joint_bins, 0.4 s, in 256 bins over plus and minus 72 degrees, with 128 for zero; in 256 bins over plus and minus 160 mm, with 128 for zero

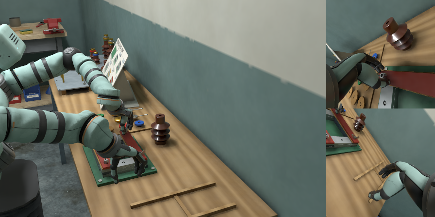R joints 48 136 -37 127 132 -37 14, 448 -372 951, 0 0 -100, 97 26 0, 53, tips 12 7 104, 18 72 105, 3 72 105. L joints 122 34 -95 93 -143 120 -94, 565 42 872, -2 4 -100, -71 -71 -1, 30, tips 13 -18 104, 18 -60 105, 3 -61 106. Torso joints 123. Base. Camera 250 -1147 1493, 34 85 -40, 93 -37 -2

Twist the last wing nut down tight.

128 128 128 128 128 128 128 167 128 128 128 128 128 128 128 128 128 127 137 129 138 127 126 132 115 128 130 128 128 126 128 128 125 128 128 128 128 128
